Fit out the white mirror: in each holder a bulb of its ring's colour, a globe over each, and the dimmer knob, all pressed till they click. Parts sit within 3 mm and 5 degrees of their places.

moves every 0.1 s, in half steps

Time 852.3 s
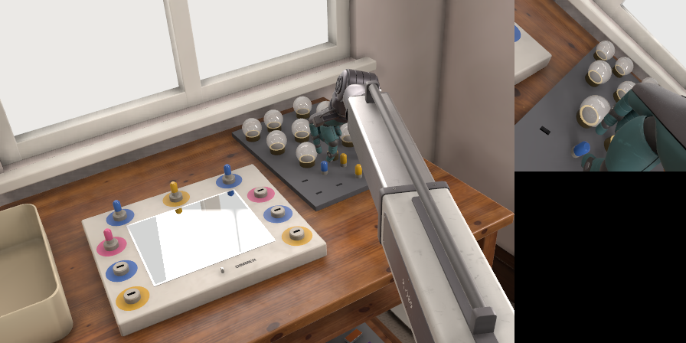C533 R525680542500600500455500589012t515526622i515569623m507536587r492532578l482532570e541631494

R498534500
R498524500t500501500i500501500
R498516500t500505500i500498500
R498510500i500498500
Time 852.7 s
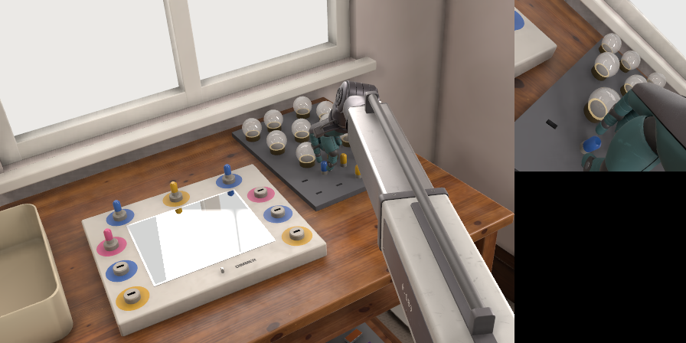C533 R525687542500600500455500589010t515527622i515569623m507536587r492532578l482532570e541636494

Rt500505500
Rt500505500i500498500
Rt500505500i500498500
Rt500505500i500497500
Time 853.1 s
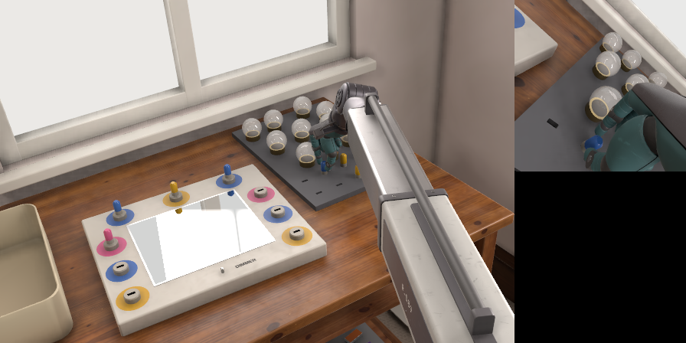C533 R525687542500600500455500589002t515534622i515566623m507536587r492532578l482532570e541636494

Rt500504500i501496500
R498502500t500504500i501496500
Rt500501499i500499500
Rt500506497i500495499m500499499r500499498l500500499
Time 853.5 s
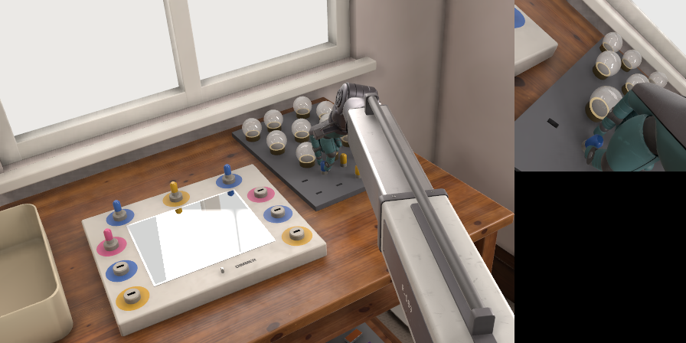C533 R525687542500600500455500589000t515536623i516564623m507536587r492532578l482532570e541637494

Rt501512495i501489498m500498496r500499496l501499497
Rt502513495i502486497l501499496
Rm500498496r500499496l502499496
Rt502514495m500498496r500499496l502500496
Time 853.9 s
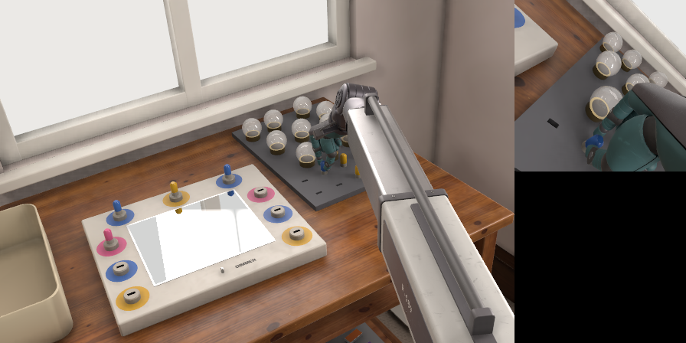C533 R525687542500600500455500589000t515537622i516562622m507535583r492531575l483531567e541637494

Rt501508498i501495499m500498496r500499496l501500496
R498494500t500506498i500496499m500499496r500499496l501499496
R498484498t501508497m500499496r500499496l500500497
R496466498r500499496
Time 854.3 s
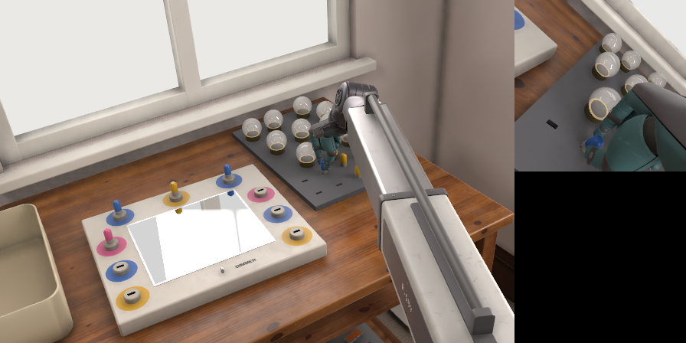C533 R525686542500600500455500589000t515536622i516563622m507533578r492529570l484530561e541635494

R492450494m500500497
R479434485
R461428474
R440436459
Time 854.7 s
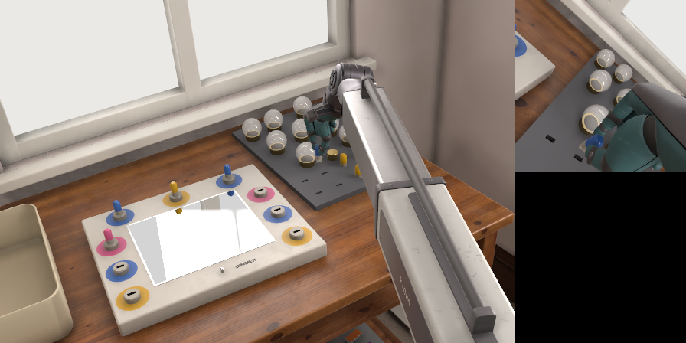C533 R521673539500600500455500589000t515537622i516563622m507533575r492529568l483531560e537624491

R425454446
R415474437500502502500i501494499r500501498l500500501
R411488435t501509497i501493498m500500499
R409496435500502500500t501510496i501491498m500500497r500500497l501500499
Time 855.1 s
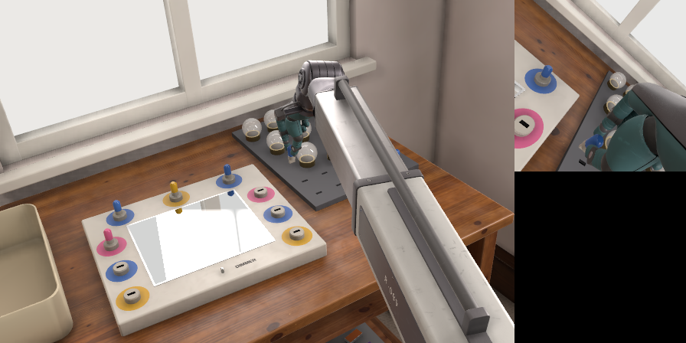C533 R504666527500600501456499590000t515537622i516563622m507533575r492529568l483531560e523619478

R409498435498502500500t501511496i501489498r499500496l501500498
R407500435498502500500t501512495i502488497m500500497
R409500435t501513495i502486497m500500498
R409500435500502502500m500500498r500500498l501500500
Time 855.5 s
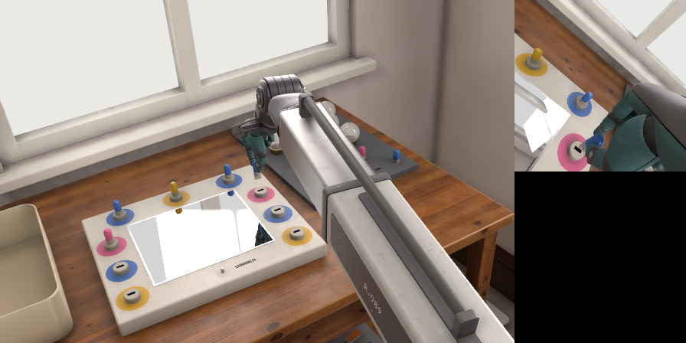C533 R484666513500600500457500590000t515537622i516563622m507533571r492529565l483531558e506619465

R409498435
R409498435500502500500r500500498l501500500
R409500437500502500500
R411500437
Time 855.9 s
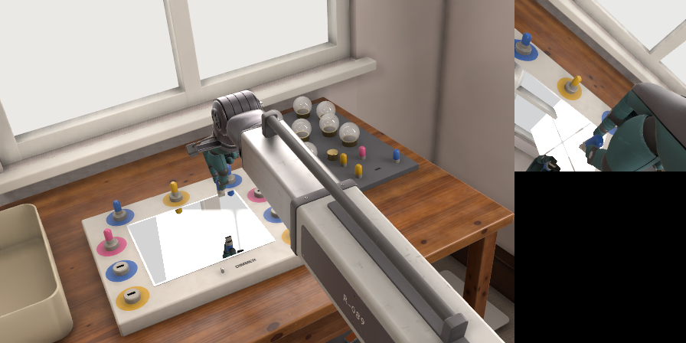C533 R467666500500600501458499591000t515537622i516562622m507533570r492529564l483531557e490619452

R411500435498502500500
R409498435
R409498435500502502500
R411500435500502502500
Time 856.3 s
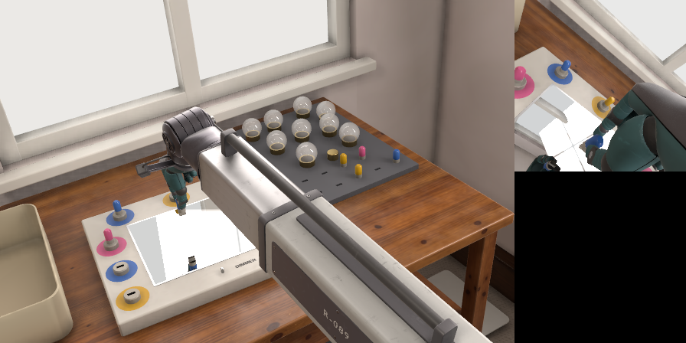C533 R446665485500600501460499592000t515537622i516562622m507533570r492529564l483531557e474618440

R411500435
R411504437
R413510439
R425522446500502500500
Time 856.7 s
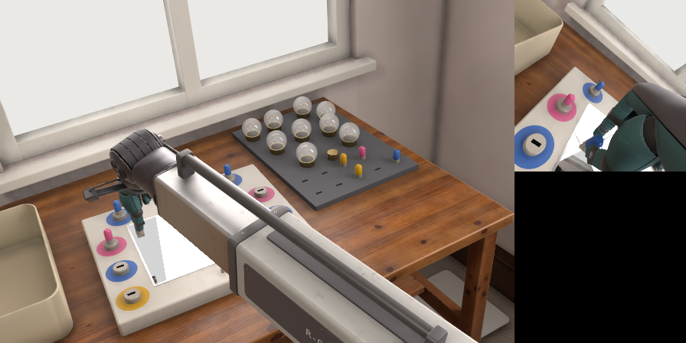C533 R429666473500600501461499592000t515537622i516562622m507533570r492529564l483531557e458619428

R440532457
R461536474
R481534487
R492524496t502512496i502490498
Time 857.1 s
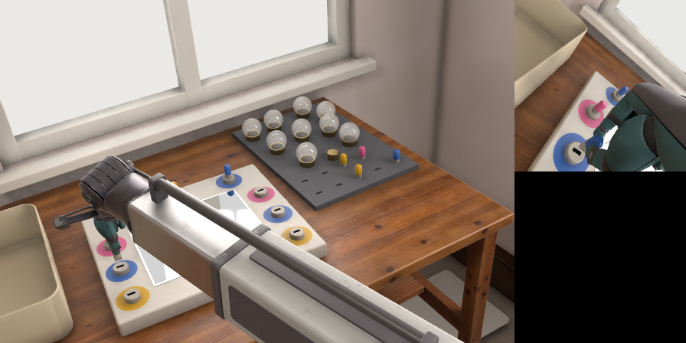C533 R418673464500600501462499592000t515537622i516562622m507533570r492529564l483531557e450625422

R498514500t502507498i501495499
Rt501507498i500496499m500500502r499500499l501500502
Rm500500503r499500501l501500503
Rm500500503
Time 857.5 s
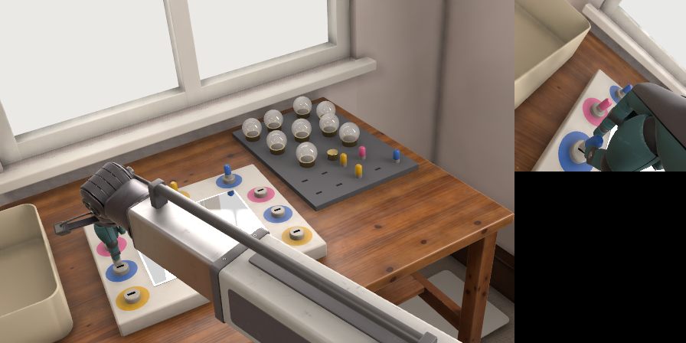C533 R417675464500600501461499592000t516536622i516563622m507533572r492529565l483531558e450627422

Rm500500503r500501501l501500503
hold
hold
R502500502
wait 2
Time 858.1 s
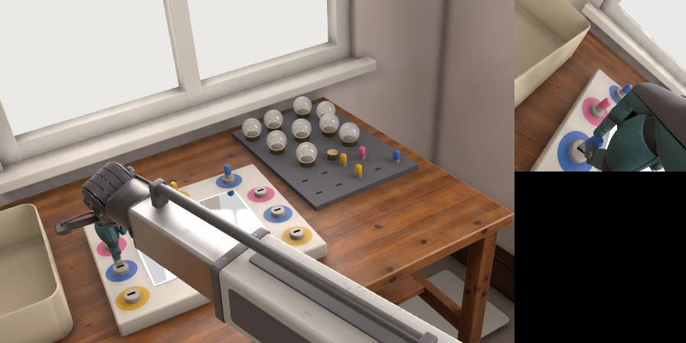C533 R418675464500600501461499592000t516536622i516563622m507533575r492530567l483530560e450627422

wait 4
R500502500498498500500
R500504500498496500500
R502506502
R502506502
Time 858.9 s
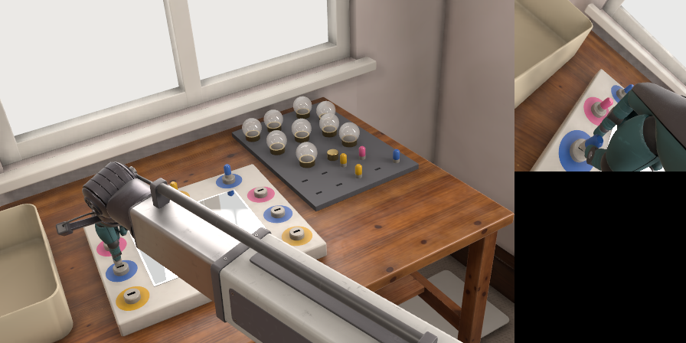C533 R418676464500600500460500592000t516536622i516563622m507533575r492530567l483530560e451627423

R500506504
R500506504
R500506502
R500506500
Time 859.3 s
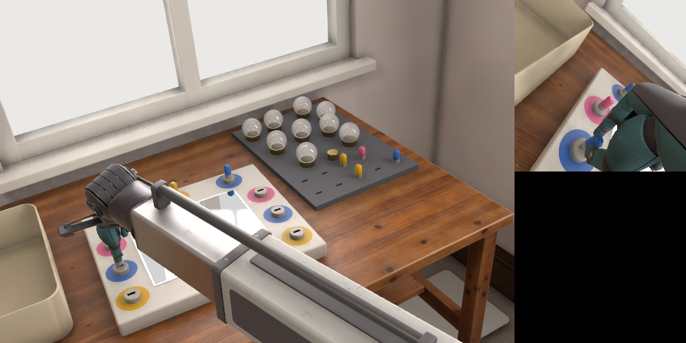C533 R418677464500600500460500592000t516536622i516563622m507533575r492530567l483530560e451628423

hold
hold
hold
R500504502
R500506502t500505498i500496499r499500500
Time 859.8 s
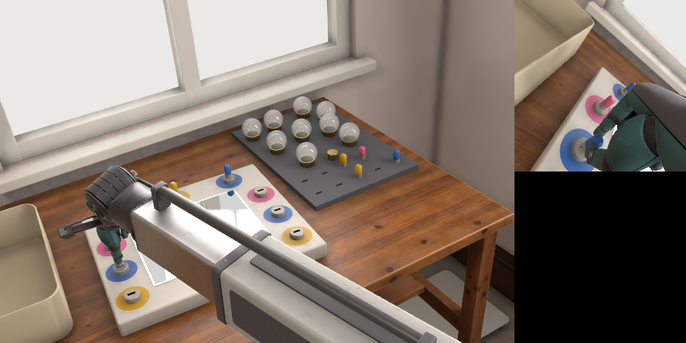C533 R418678464500600500460500592000t516536622i516563622m507533575r492530567l483530560e451629423

R500506500t500502500i500499500r499500500l500500501
R500504500t500499500i500501500r500500499l500500499
Rr500500499l501500500
R500498502i500501500l501500500
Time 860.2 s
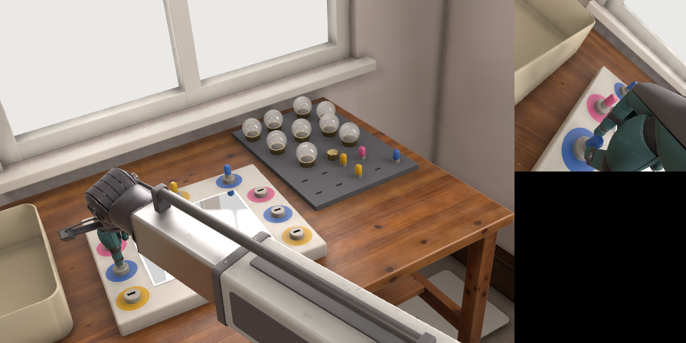C533 R418679464500600500460500592000t515535623i516564622m507533575r492530567l482530559e451630423

R500492502t500499500i500501500
R500486502t500497500i499503501
R500478502t500492500i499506501m500501503r500500503l500500502
R500474506t500492499r500501507l500500505
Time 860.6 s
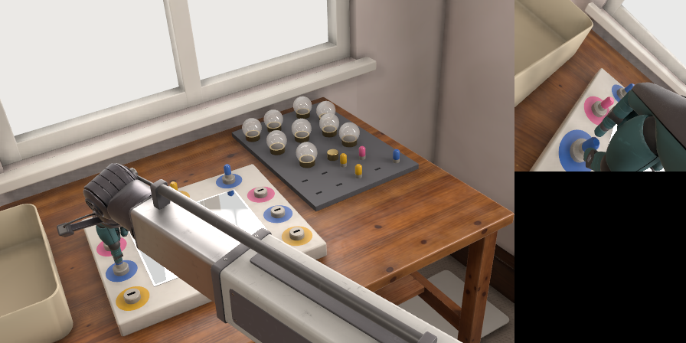C533 R418676464500600500460500592003t515532622i515567623m507533576r492530568l482530560e451627423

R495478520i500503500m500501503r499501507l500501508
R490488534i501500500m500501503r499501506
R492500532t500499500i500499500m500501503l500502506
R497510520m500501503r500501502
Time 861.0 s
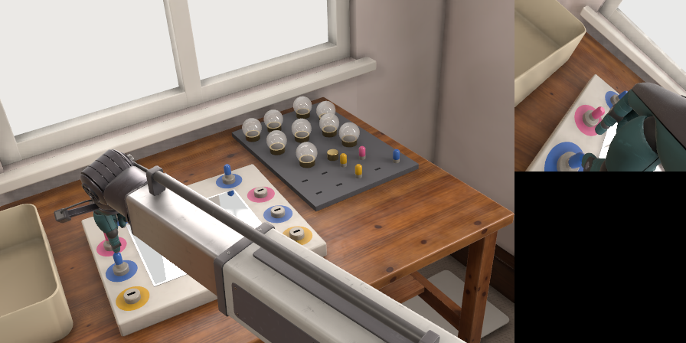C533 R416673470500600500460500592011t515526622i515569623m507534580r491531576l482531568e449625428

R500516506m500501503r500500501
R502518498m500501503
R502522494m499501505
R502526496
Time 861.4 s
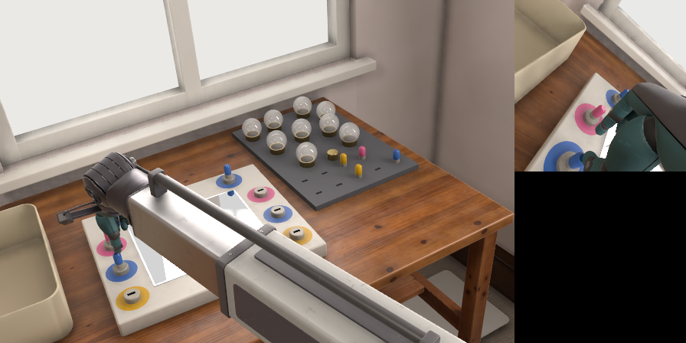C533 R417675470499600500460500592008t516529620i515569623m507536584r491531578l482532570e449626428

R502528498t499497502
R500528500t499495503
Rt499493504
Rt499491505
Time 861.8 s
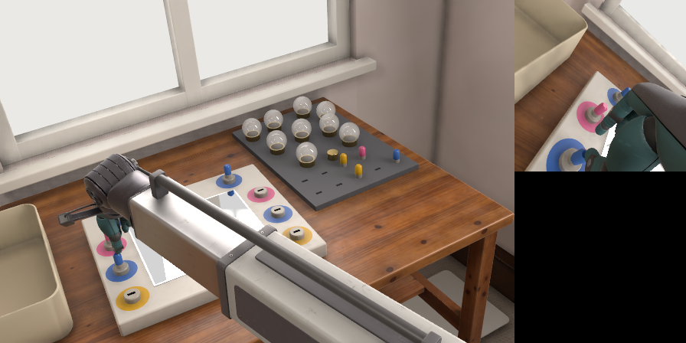C533 R417675469499600499460501592006t515531619i515569623m506536586r491531578l482532570e449627428

R500528502t499490505
Rt499489505
R500528502t499487505
R498520506t499486505
R496510508t499485505
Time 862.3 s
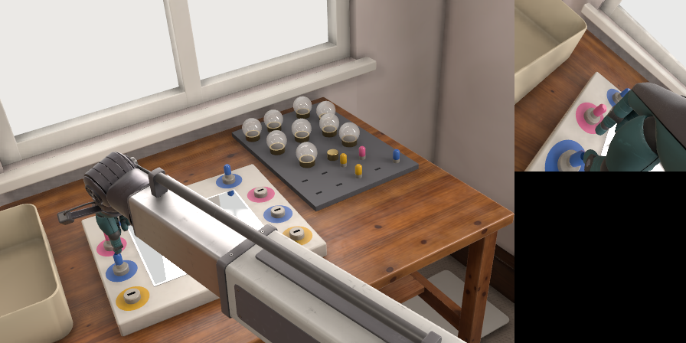C533 R417675470499600499460501592008t515529622i515569623m506536586r491531578l482532570e449626429

R496498508t499485504
R500486506t500487503
R515474513
R535468522t500505498
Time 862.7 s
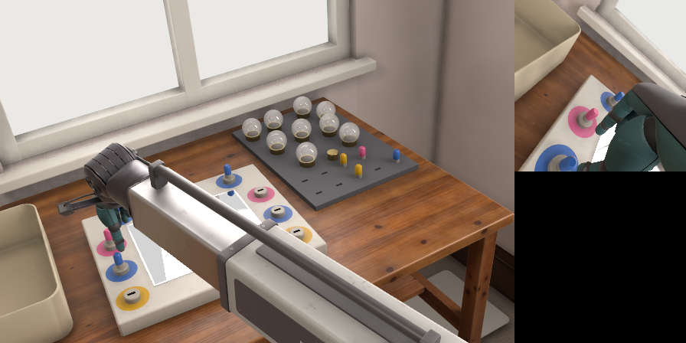C533 R418671472500600500460500592021t515516625i515569623m506536586r491531578l482532570e450623430

R556476537t500509497
R574486548t500508497
R585494555500502500500
R589500559
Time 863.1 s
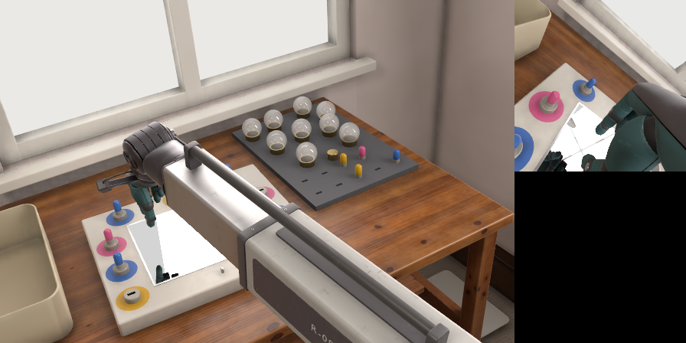C533 R435668482499600500460500592012t515525622i515569623m506536586r491531578l482532570e462620437

R591502561500502500500t500501500
R591502559500502500500
R591502559500504498500
R591502559
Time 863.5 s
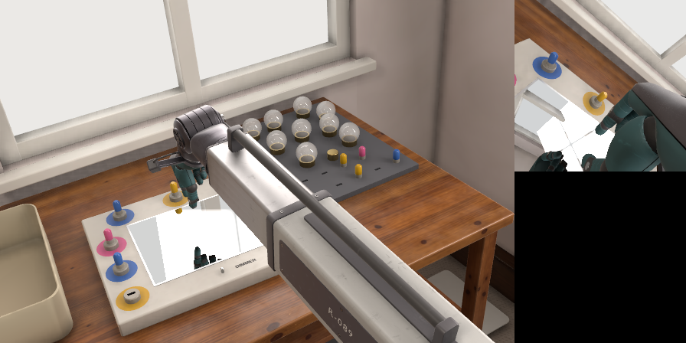C533 R454668495500600499462501593011t515526622i515569623m506536586r491531578l482532570e479621447

R589502559
R589502559500504500500
R591502559
R591502559502504500500
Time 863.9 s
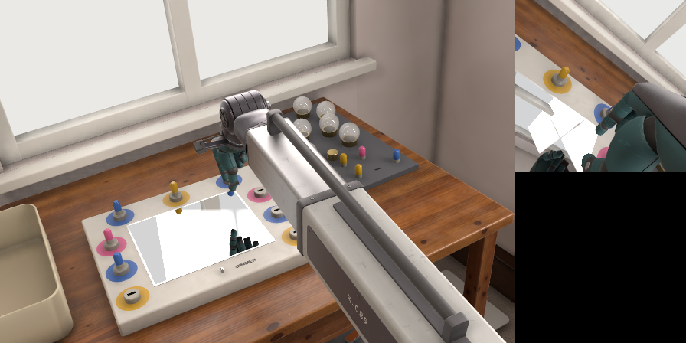C533 R474669507499600499464501593011t515526622i515569623m506536586r491531578l482532570e495621458

R589502559
R589502559500504498500
R589502559
R589502557500504498500
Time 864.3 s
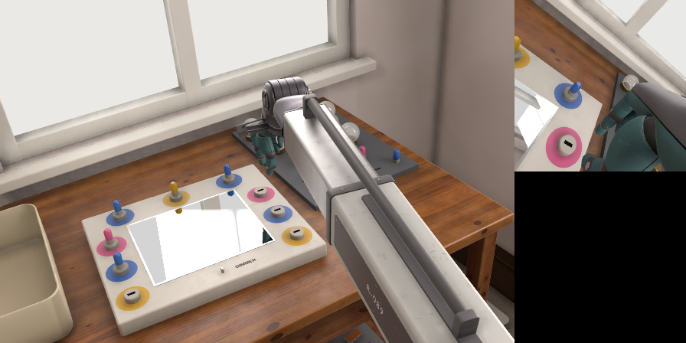C533 R493669520500600499466501594011t515526622i515569623m506536586r491531578l482532570e510621469

R589502557
R591504559502504500500
R589504559
R589502559
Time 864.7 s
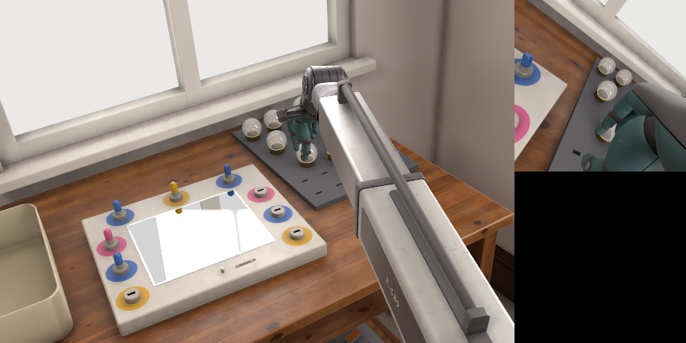C533 R513670532499600500468500595011t515526622i515569623m506536586r491531578l482532570e526622480

R589502557500502498500
R589502557500504498500
R589502559
R587504559
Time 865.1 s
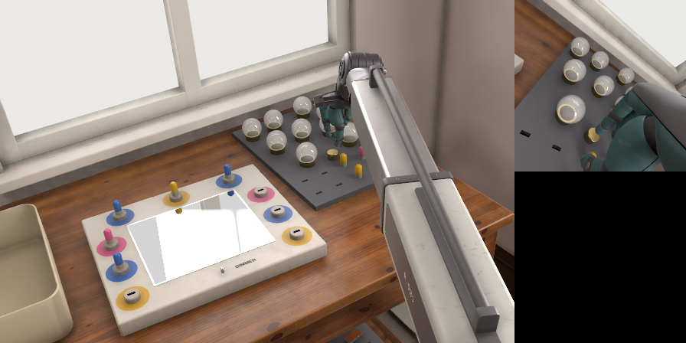C533 R533670544500600499470500595011t515526622i515569623m506536586r491531578l482532570e543622493

R581508552500502500500
R574512546
R558518537
R541522528
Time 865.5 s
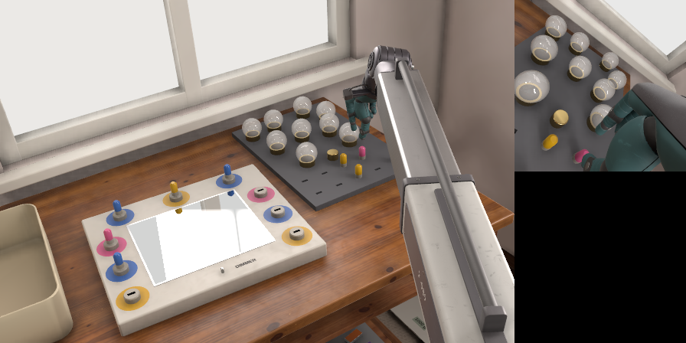C533 R547673554499600499470501595011t515526622i515569623m506536586r491531578l482532570e556624503

R523522515
R508518506
R500510502
hold
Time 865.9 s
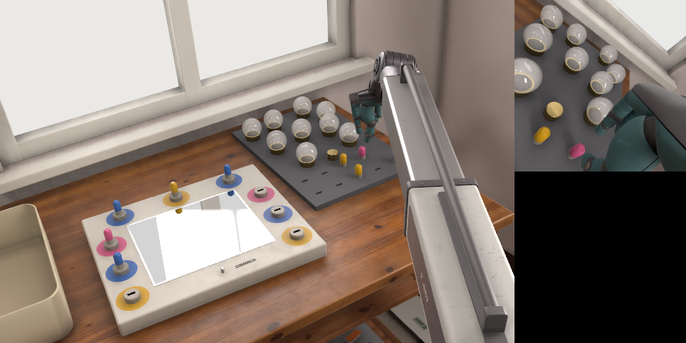C533 R550677555499600499470500595011t515526622i515569623m506536586r491531578l482532570e559627505

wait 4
R496498498
hold
hold
hold
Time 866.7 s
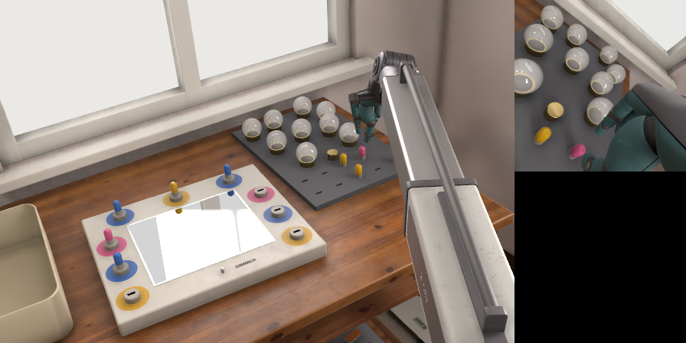C533 R549676555500600500470500596011t515526622i515569623m506536586r491531578l482532570e559627504

R496512500
R496524500
R498534500
R498538500
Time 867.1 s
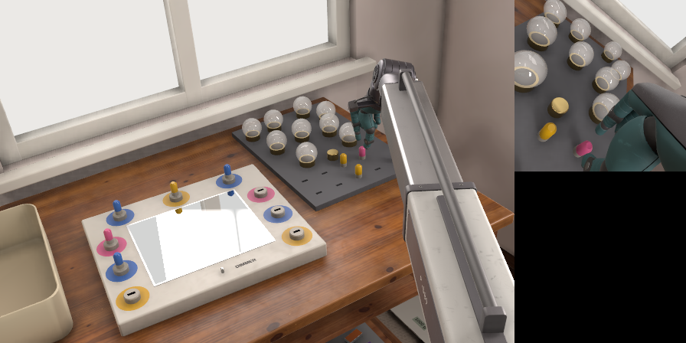C533 R549682555500600499470500595011t515526622i515569623m506536586r491531578l482532570e559631504

R498534500
R498524500t500502500i500497500
R498514500t500505500i501493499
R498508500t500505500
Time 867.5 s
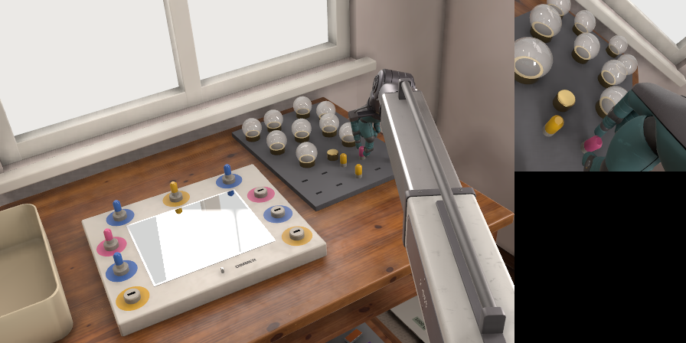C533 R549687555500600499470500595006t515529622i515564622m506536586r491531578l482532570e559636504

R498504500t500505500
Rt500504500i500501500
Rt500504500
Rt500505500
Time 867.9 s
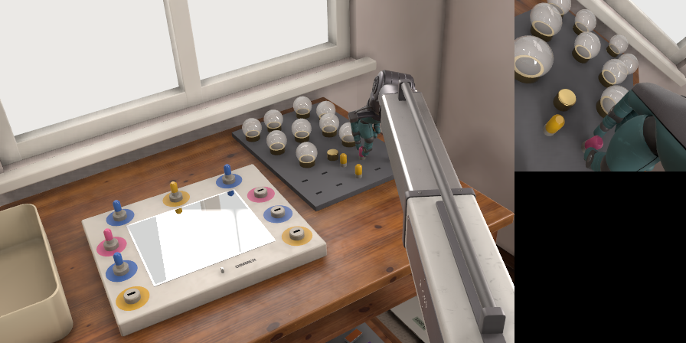C533 R549687555500600499470500595001t515534622i516564622m506536586r491531578l482532570e559636504

R498500500i500501501
Rt500505500i500503501
Rt500504498i500501500
R498502500t501508497i501494499m501499496r500499496l501500498
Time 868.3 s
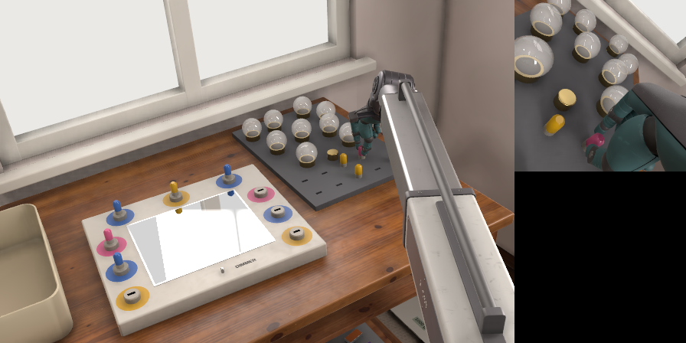C533 R549687555500600500470500596000t515538622i516567623m506536587r491531578l482532570e559636504

Rt501511495i501488498m501498496l501499496
Rm500498496r500499496l502499496
Rt501511496i501488498m500498496r500499496l502500496
Rt502514495i502488497m500498496r500499496l502500496
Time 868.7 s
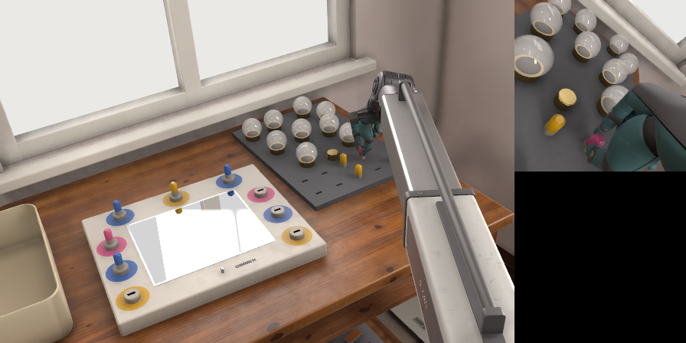C533 R549687555500600500470500596000t515538621i516564622m506534581r492530573l483531564e559637504

R498498500m500499496r500499496l501499496
R498492500m500499496r500499496l500499496
R496484498t501513495m500499496r500499496
R494468496m500499496r500499496l500500498
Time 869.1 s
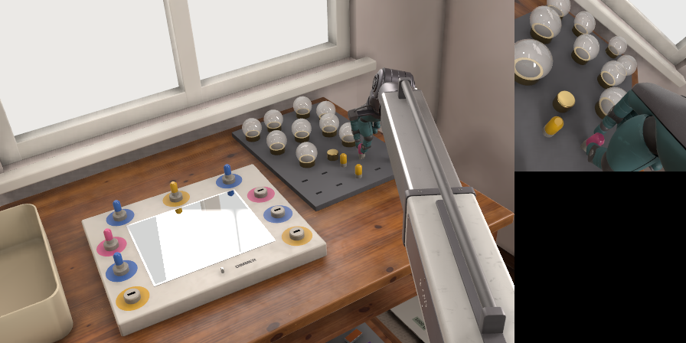C533 R549685555500600499470500596000t515539621i516565622m506533577r492529569l483530559e559635504

R486454493m500499496r500499496l500501498
R471442484502502500500m501499496r500500496
R453438474m501499496l500501499
R434446460
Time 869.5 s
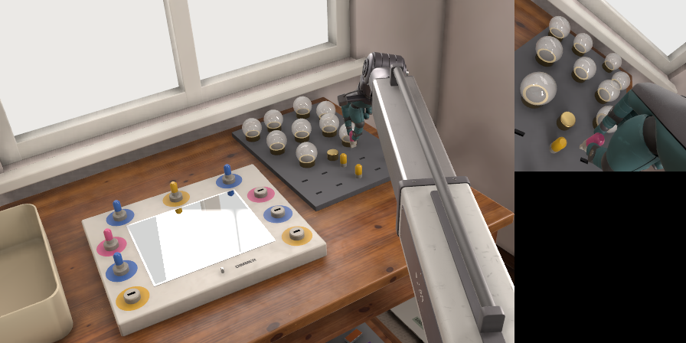C533 R543675552499600501471499596000t515539621i516565622m507532573r492528566l483531557e554626500

R418460452500502500500m500500497r500500497
R411476447502504500500
R407486447502504500500
R407492445500504502500
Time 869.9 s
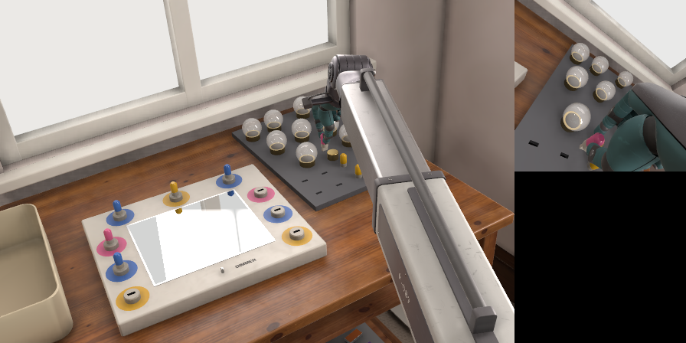C533 R523668539499600502474498596000t515539621i516565622m507532571r492528564l483531557e538621489

R407492445500504502500
R407492447
R407494447502502500500
R409498447502502502500
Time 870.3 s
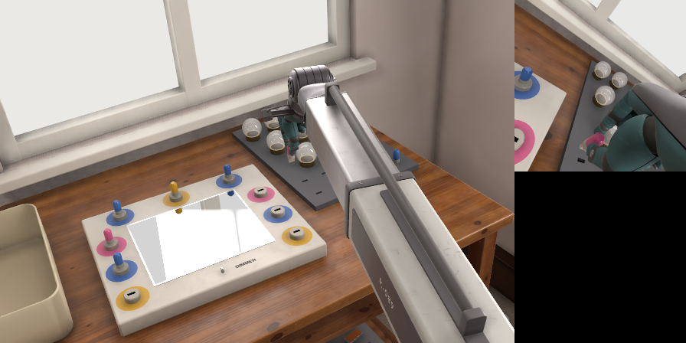C533 R503667528499600503476497597000t515539621i516565622m507532571r492528564l483531557e520620477

R411504447500502502500
R422516454500502502500
R438528465
R461534478
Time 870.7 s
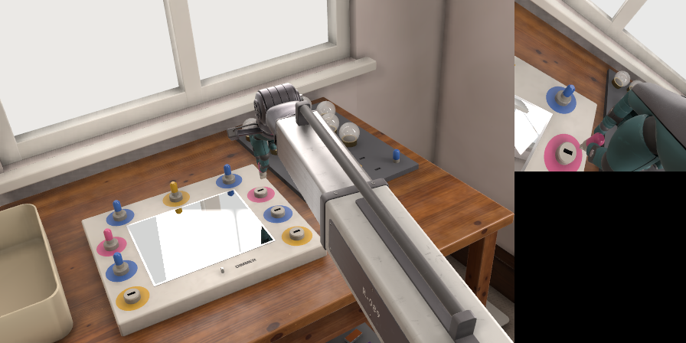C533 R488671519498600503477496597000t515539621i516565622m507532571r492528564l483531557e507623467

R479532489
R492522496
R496514500
hold
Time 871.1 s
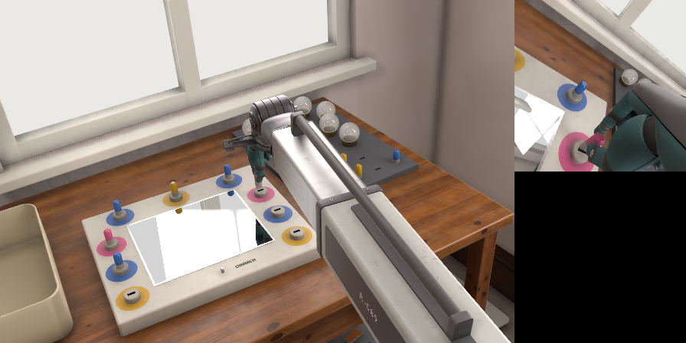C533 R486675518498600503477496597000t515539621i516565622m507532571r492528564l483531557e505627466

R500502500
hold
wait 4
R500502502
hold
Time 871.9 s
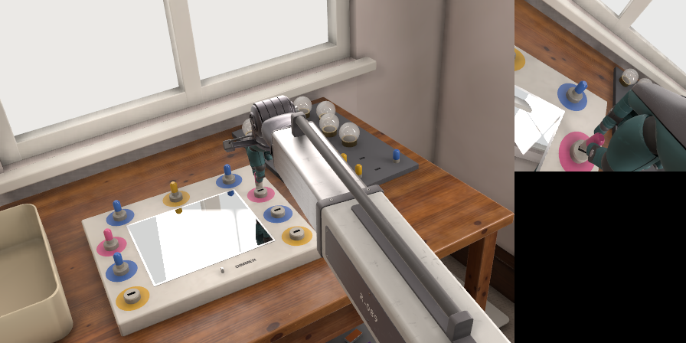C533 R487675518498600503477496597000t515539621i516565622m507532570r492528564l483531557e505628466

hold
hold
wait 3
R500500496504500498500
R500502494508498498500
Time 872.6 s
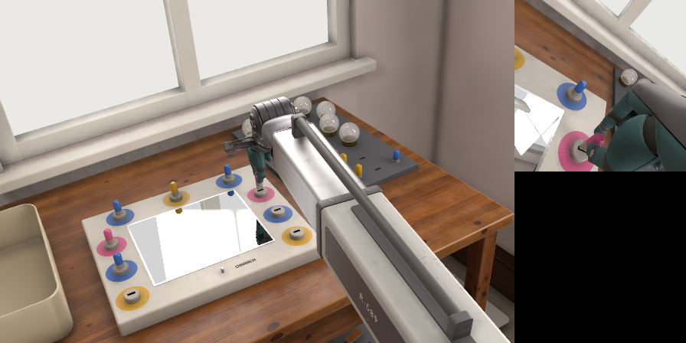C533 R487676518498600504477495597000t515539621i516565622m507532571r492528564l483531557e505628465

R500504496506498500500
R500506500
R500506502
R500506504
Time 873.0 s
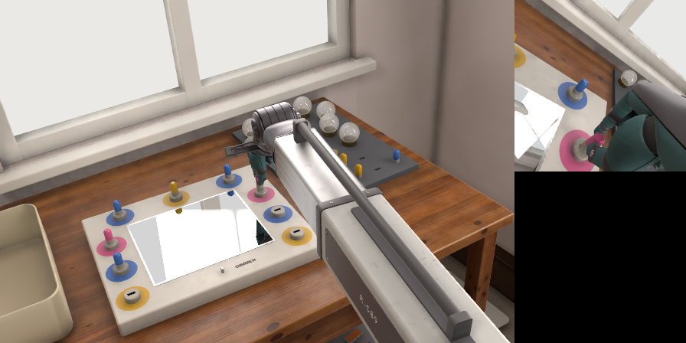C533 R487677518498600507476493597000t515539621i516565622m507532571r492528564l483531557e505630464

R500506502
R498506500t502512496i502487497r500501498
hold
hold
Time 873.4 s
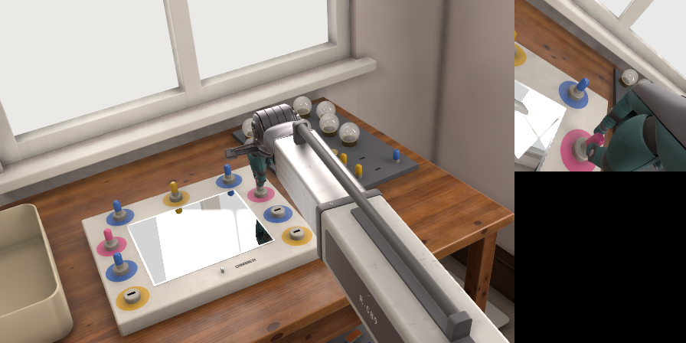C533 R487678518498600507476493597000t515539622i516565622m507532570r492529564l483531556e505630464

hold
R500504500
R500506500t501509497i501490498r500500499
R498506500t500503499i500497500
